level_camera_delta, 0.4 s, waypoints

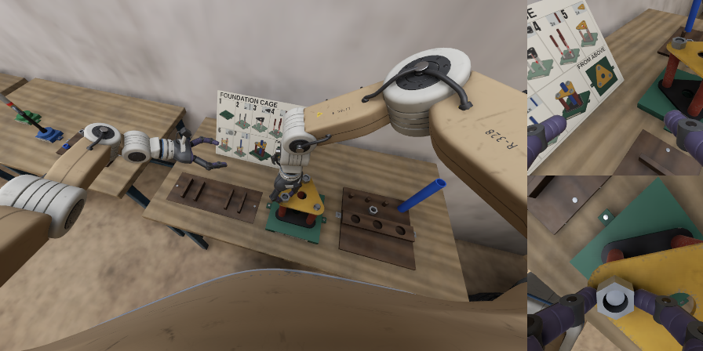R 73 598 298, 0 100 0, 87 0 49, 28, tips 0 -22 146, 0 22 147. L -152 521 424, 81 50 32, 37 0 -93, 83, tips 0 50 146, 0 -50 146. Base. Head -5 57. Camera 773, 0 84 54, 100 0 0

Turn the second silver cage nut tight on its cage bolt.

R500501500501592500482t500519492i500474489 L500500500500500500499t500500500i500500500 B500500500 E500499
